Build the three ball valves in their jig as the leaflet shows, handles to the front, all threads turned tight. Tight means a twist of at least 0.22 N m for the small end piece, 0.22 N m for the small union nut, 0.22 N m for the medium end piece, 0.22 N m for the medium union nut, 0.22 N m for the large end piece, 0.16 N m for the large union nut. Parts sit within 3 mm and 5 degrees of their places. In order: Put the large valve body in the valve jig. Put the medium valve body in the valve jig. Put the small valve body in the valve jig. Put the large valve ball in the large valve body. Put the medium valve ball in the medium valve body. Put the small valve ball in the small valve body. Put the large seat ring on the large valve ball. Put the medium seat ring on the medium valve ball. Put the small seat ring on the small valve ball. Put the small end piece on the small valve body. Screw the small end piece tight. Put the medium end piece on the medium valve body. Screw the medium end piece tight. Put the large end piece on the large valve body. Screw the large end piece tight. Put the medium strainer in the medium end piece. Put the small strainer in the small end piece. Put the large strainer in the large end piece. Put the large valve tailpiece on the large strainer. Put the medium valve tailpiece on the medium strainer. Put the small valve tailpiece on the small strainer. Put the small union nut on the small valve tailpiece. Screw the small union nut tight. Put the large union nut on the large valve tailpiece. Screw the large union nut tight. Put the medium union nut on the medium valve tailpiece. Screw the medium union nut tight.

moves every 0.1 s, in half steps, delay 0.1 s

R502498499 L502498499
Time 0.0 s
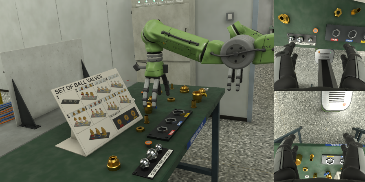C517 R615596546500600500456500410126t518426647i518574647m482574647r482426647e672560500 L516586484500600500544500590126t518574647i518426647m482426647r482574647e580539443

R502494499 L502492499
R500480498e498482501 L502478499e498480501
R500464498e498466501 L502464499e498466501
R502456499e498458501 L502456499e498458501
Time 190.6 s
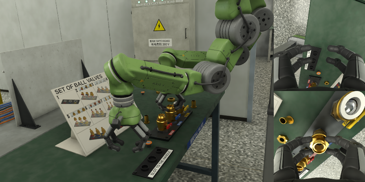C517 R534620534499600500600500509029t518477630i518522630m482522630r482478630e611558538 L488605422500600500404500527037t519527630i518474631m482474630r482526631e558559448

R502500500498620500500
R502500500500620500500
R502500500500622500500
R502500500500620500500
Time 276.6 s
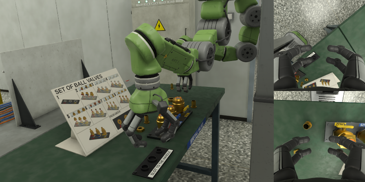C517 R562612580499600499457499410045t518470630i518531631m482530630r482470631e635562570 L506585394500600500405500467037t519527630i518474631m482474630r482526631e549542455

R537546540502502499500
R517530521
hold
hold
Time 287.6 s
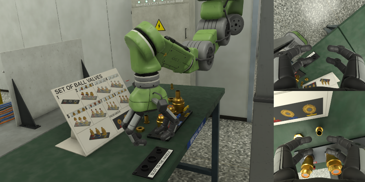C517 R508620540500600500566500575035t518475631i518526631m482525630r482475630e582551561 L505584394500600500405500467037t519527630i518474631m482474630r482526631e549542455

R503542503500494502500t501503499i500497499m500497499r500503499
R503558503500496502500t500503500i500498500m500498500r500502500
R504562501i500498499m500498499r500502499
R504554501498498500500t500502499i500495498m500496498r500504498
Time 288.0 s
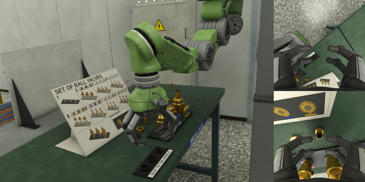C517 R508628540500600500564500577030t519477630i518523630m482523630r482477630e581553561 L505584394500600500405500467037t519527630i518474631m482474630r482526631e549542455

R502538500t500499500i500499500m500499500r500501500
R501518502500500502500t500501499i500496499m500496499r500504499
R504506501t500499501i500502502m500502502r500498502
Ri500502501
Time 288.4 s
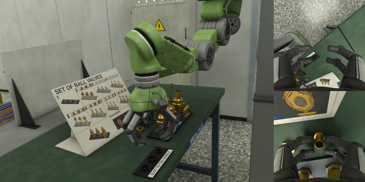C517 R508637540501600500564500577027t518478630i518521629m482521629r482479629e580554561 L505584394500600500405500467037t519527630i518474631m482474630r482526631e549542455

hold
hold
hold
R502498500500498500500t500506500i500494500m500494500r500506500
Rt500511500i500489500m500489500r500511500
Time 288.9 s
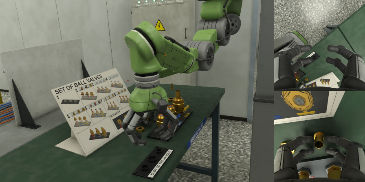C517 R508637540500600500564500577028t518478631i518522630m482522631r482478631e580554561 L505584394500600500405500467037t519527630i518474631m482474630r482526631e549542455

Rt500502499i500497499m500497499r500503499
Rt500498500i500499500m500499500r500501500
Rm500496500r500504500
Rt500501499i500496499m500496499r500504499
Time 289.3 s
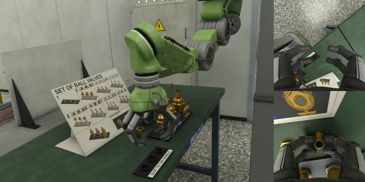C517 R508637540500600500563500578020t518482630i518518631m482516630r482484630e580554561 L505584394500600500405500467037t519527630i518474631m482474630r482526631e549542455

Rt500504498i500493497m500493497r500507497
Rt500503500i500498500m500498500r500502500
Rt500501500i500499500m500499500r500501500
Rt500503499i500496498m500497499r500503499
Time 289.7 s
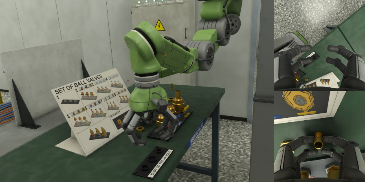C517 R508637540500600500563500578017t518482630i518515630m482511629r482489629e580554561 L505584394500600500405500467037t519527630i518474631m482474630r482526631e549542455

R501496502t500505498i500492496m500494497r500506497
R501494502m500494497r500506497
R502486500t500507497i500491496m500494497r500506497
R504476499500502500500
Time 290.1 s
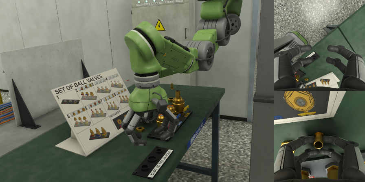C517 R508636540500600500563500578016t518483630i518515630m482507628r482493628e580554561 L505584394500600500405500467037t519527630i518474631m482474630r482526631e549542455

R506458500m500496499r500504499
R511438499i500490496
R522416493
R538402489
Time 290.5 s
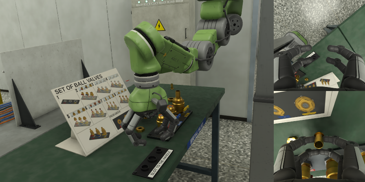C517 R509628540500600500564500577015t518484630i518515630m482506628r482494628e582554562 L505584394500600500405500467037t519527630i518474631m482474630r482526631e549542455

R562406483500502500500
R583424475
R596456471
R598486471
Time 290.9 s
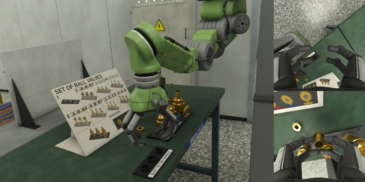C517 R520609536499600499564501576015t518484630i518515630m482506628r482494628e594553563 L505584394500600500405500467037t519527630i518474631m482474630r482526631e549542455

R580512477
R553522485500502498500
R526518494
R508508500
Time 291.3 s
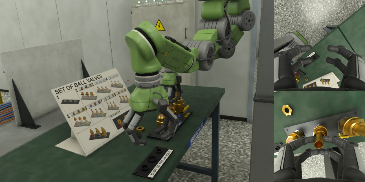C517 R536610531499600500565501576015t518484630i518515630m482506628r482494628e605555566 L506584394500600500405500467037t519527630i518474631m482474630r482526631e549542455

hold
hold
R504502501
R506506500
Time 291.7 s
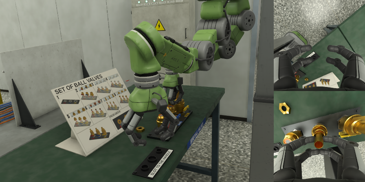C517 R537611531500600500565500576015t518484630i518515630m482506628r482494628e606555566 L505584394500600500405500467037t519527630i518474631m482474630r482526631e549542455

R504508499
R502506500
R501506502 L502498500
R501506502
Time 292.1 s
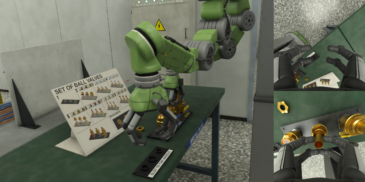C517 R538612530500600500565500576015t518484630i518515630m482506628r482494628e606556566 L505584394500600500405500467037t519527630i518474631m482474630r482526631e549542455

R502506500
R504506501
hold
hold
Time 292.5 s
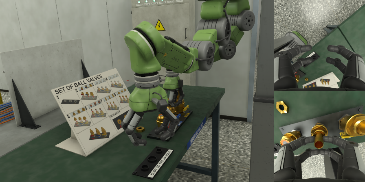C517 R538614531500600500565500576015t518484630i518515630m482506628r482494628e606556566 L505584394500600500405500467037t519527630i518474631m482474630r482526631e549542455

hold
R502502500
hold
hold
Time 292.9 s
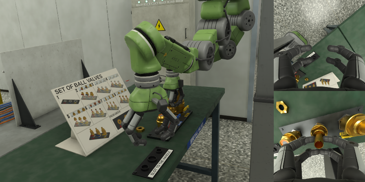C517 R538614531500600500565500576015t518484630i518515630m482506628r482494628e606556566 L505584394500600500405500467037t519527630i518474631m482474630r482526631e549542455

hold
hold
hold
hold
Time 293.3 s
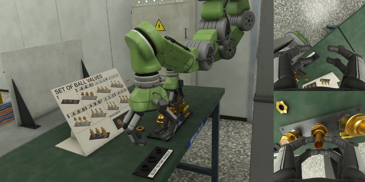C517 R538614531500600500565500576015t518484630i518515630m482506628r482494628e606556566 L505584394500600500405500467037t519527630i518474631m482474630r482526631e549542455

hold
Rt500505498i500492497m500497499
Rt500502499i500497499m500499499r500501499
Rt500499500i500500501m500501500r500499500
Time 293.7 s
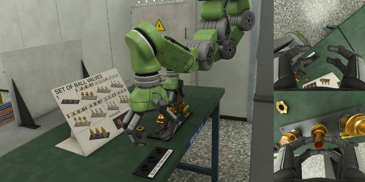C517 R538614531500600500565500576015t518484630i518515630m482506628r482494628e606556566 L505584394500600500405500467037t519527630i518474631m482474630r482526631e549542455

Ri500501500
Rt500498500i500502500m500502500r500498500
R501500502t500498500i500502500m500503500r500497500
Rt500495499i500505499m500507500r500493500
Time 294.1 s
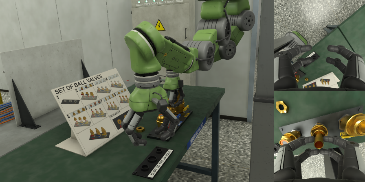C517 R538614531500600500565500576018t518482630i518517631m482508629r482492629e606556566 L505584394500600500405500467037t519527630i518474631m482474630r482526631e549542455

Rt500492501i500509499m500514501r500486501
Rt500495501i500506500m500513502r500487502
Rt500498501
Rm500505501
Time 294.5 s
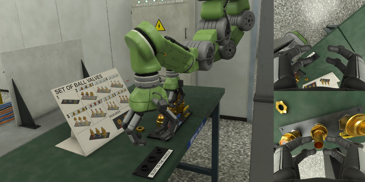C517 R538614531500600500565500576032t518475631i518524630m482519629r482481629e606556566 L505584394500600500405500467037t519527630i518474631m482474630r482526631e549542455

Ri500499500
hold
Rr500499500
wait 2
R502496500
R502486500
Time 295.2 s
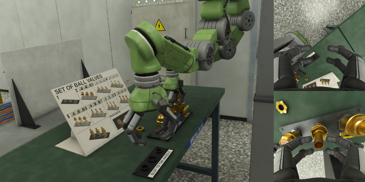C517 R538614531500600500565500576031t518476631i518523631m482523630r482477630e606556566 L505584394500600500405500467037t519527630i518474631m482474630r482526631e549542455

R502474500
R504460501
R503450503
R504450526
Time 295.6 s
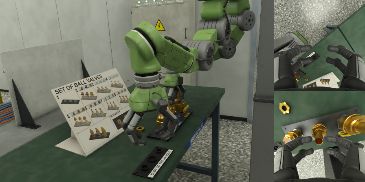C517 R538609531500600500565501576031t518476631i518523631m482523630r482477630e606555566 L505584394500600500405500467037t519527630i518474631m482474630r482526631e549542455

R507456553e515476514
R513464588
R519470614
R519478629
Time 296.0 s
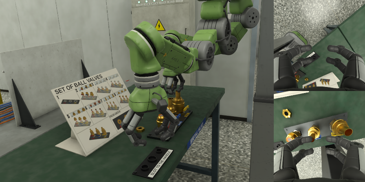C517 R539599541500600499565501576031t518476631i518523631m482523630r482477630e610550569 L505584394500600501405500467037t519527630i518474631m482474630r482526631e549542455

R520486633
R520492635
R518496634
R518500634
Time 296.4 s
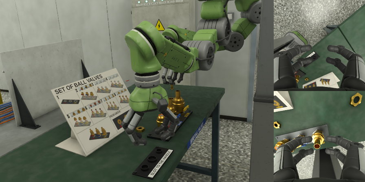C517 R543596568499600499565501576031t518476631i518523631m482523630r482477630e619547572 L506584394500600500405500467037t519527630i518474631m482474630r482526631e549542455

R520504635502502499500
R520506635
R519508637
R519512637
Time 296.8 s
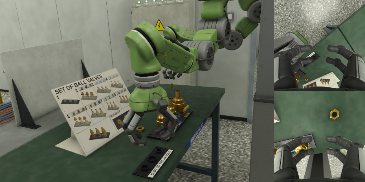C517 R547596596500600499566501575031t518476631i518523631m482523630r482477630e619546572 L505584394500600501405500467037t519527630i518474631m482474630r482526631e549542455

R519516637
R518520634
R518522634
R518526634
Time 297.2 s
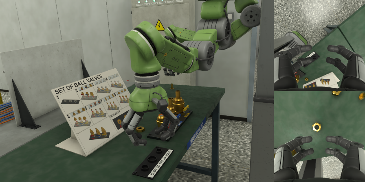C517 R551599624500600499566501575031t518476631i518523631m482523630r482477630e611545578 L505584394500600500405500467037t519527630i518474631m482474630r482526631e549542455

R518532634
R519538631
R519542629504502501500
R519550622
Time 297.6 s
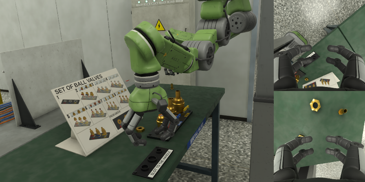C517 R554606652500600499566501575031t518476631i518523631m482523630r482477630e602545592 L505584394500600500405500467037t519527630i518474631m482474630r482526631e549542454

R517556614
R513552588
R508542560
R504526532
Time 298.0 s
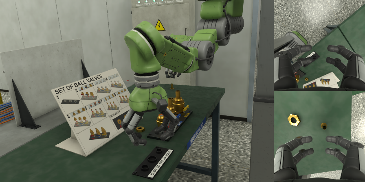C517 R558617675500600499567501575031t518476631i518523631m482523630r482477630e596544609 L505584395500600500405500467037t519527630i518474631m482474630r482526631e549542454

hold
hold
hold
hold
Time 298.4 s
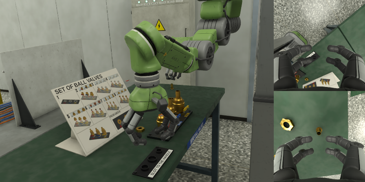C517 R558620679500600500567500575031t518476631i518523631m482523630r482477630e596544612 L505584395500600500405500467037t519527630i518474631m482474630r482526631e549542455

hold
R502520500500498500500t500501500i500499500
R502542500t500503499i500496499m500496499r500504499
R502560500498498500500t500503500i500498500m500498500r500502500
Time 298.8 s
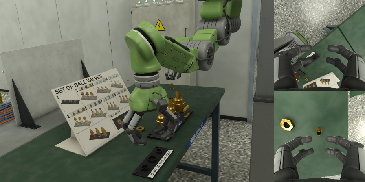C517 R558621679500600500566500575031t518476631i518523631m482523630r482477630e595544613 L505584394500600500405500467037t519527630i518474631m482474630r482526631e549542455

R500564500500498500500t500502499i500498499
R502556499t500503498i500495498m500496498r500504498
R502540499t500499500i500499500m500499500r500501500
R502520500t500501500i500497499m500496499r500504499
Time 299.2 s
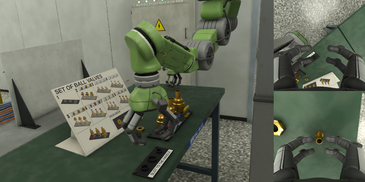C517 R558634679501600499565500576025t518479630i518520630m482521630r482479630e594546615 L505584395500600500405500467037t519527630i518474631m482474630r482526631e549542455

Rt500499501i500502501m500501501r500499501
Rt500500501i500502501m500501501r500499501
hold
Rt500503500i500498501m500498501r500502501
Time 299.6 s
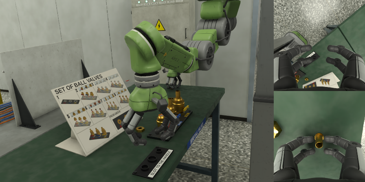C517 R558637679500600500565500576024t518479630i518519630m482519630r482481630e593546616 L505584394500600500405500467037t519527630i518474631m482474630r482526631e549542455

Rt500506500i500496500m500496500r500505500
R502498499500498502500i500495500m500495500r500505500
Rt500504500i500495500m500495500r500505500
R504500499500500500500t500503500i500495500m500495500r500505500
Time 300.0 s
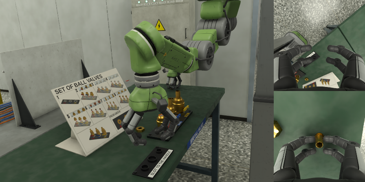C517 R558637679500600500564500576016t518485631i518516630m482516630r482484630e594547616 L505584395500600500405500467037t519527630i518474631m482474630r482526631e549542455

R502500500500502500500i500498500m500495500r500505500
Rt500498500i500501500m500495500r500505500
Rt500500499i500497498m500498499r500502499
Rt500502497i500493496m500496497r500504497
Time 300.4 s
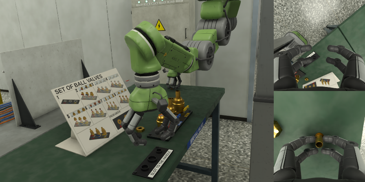C517 R558637679500600500565500576015t518485631i518516631m482511630r482490631e594547616 L505584394500600500405500467037t519527630i518474631m482474630r482526631e549542455

R502498499t500505497i500490496m500495496r500505496
Ri500492497
R502496500t500506498i500491497m500496498r500504498
R502494500t500507498
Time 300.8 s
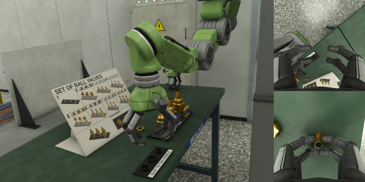C517 R558637678500600500565500576012t518485630i518513630m482507627r482493627e594547616 L505584395500600500405500467037t519527630i518474631m482474630r482526631e549542455

R502486500m500497499r500503499
R500476498
R494452490
R489428479
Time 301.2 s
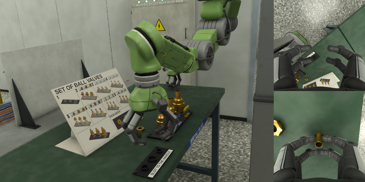C517 R558633678500600500565500576011t518486631i518513631m482507627r482494627e594547615 L505584395500600500405500467037t519527630i518474631m482474630r482526631e549542455

R480406456
R472396429
R468402405
R468416391
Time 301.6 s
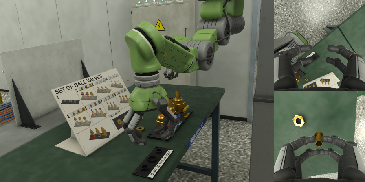C517 R553613667499600501565500576011t518486631i518513631m482507627r482494628e596546605 L505584395500600500405500467037t519527630i518474631m482474630r482526631e549542455

R466432382
R465442376
R467454370
R467462368
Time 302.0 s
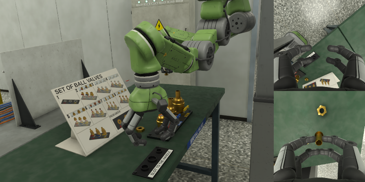C517 R545599642499600501565500576011t518486631i518513631m482507627r482494628e600545590 L505584394500600500405500467037t519527630i518474631m482474630r482526631e549542455

R468470364
R469474362
R471482361
R473488361
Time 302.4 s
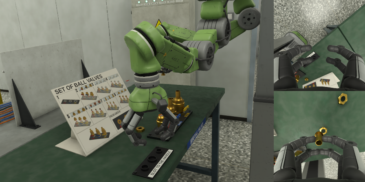C517 R538593614500600501565500576011t518486631i518513631m482507627r482494628e605544579 L505584394500600500405500467037t519527630i518474631m482474630r482526631e549542455

R473492361
R473496361e501498480
R475502360
R478506358
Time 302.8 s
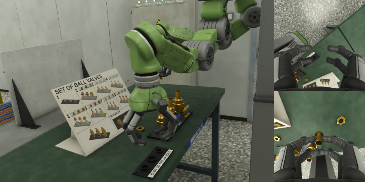C517 R531591584500600501565500576011t518486631i518513631m482507627r482494628e607544574 L505584394500600500405500467037t519527630i518474631m482474630r482526631e549542455

R480510359
R480516359
R482522359
R486526360
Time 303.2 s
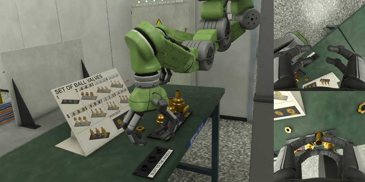C517 R527594555500600501565500576011t518486631i518513631m482507627r482494628e602546570 L505584394500600500405500467037t519527630i518474631m482474630r482526631e549542455

R490532361
R493540362
R498548370
R502554379
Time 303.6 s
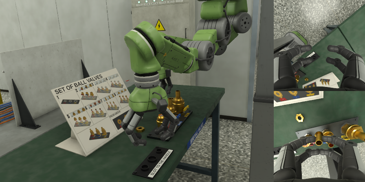C517 R524602526500600501565499576011t518486631i518513631m482507627r482494628e593549561 L505584394500600500405500467037t519527630i518474631m482474630r482526631e549542455

R507550405
R510540435
R508524467
hold
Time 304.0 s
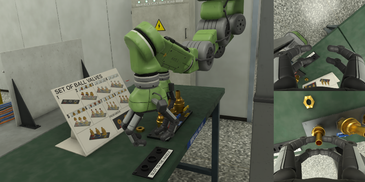C517 R525611508500600500565500576011t518486631i518513631m482507627r482494628e589551552 L505584394500600500405500467037t519527630i518474631m482474630r482526631e549542455

hold
hold
R504504499500500500500
R504508499
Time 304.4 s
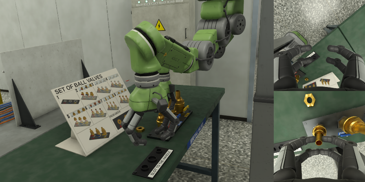C517 R525612508500600500565501576011t518486631i518513631m482507627r482494628e589551552 L505584394500600500405500467037t519527630i518474631m482474630r482526631e549542455

R504508499
R504506501
R504508501
R504510501
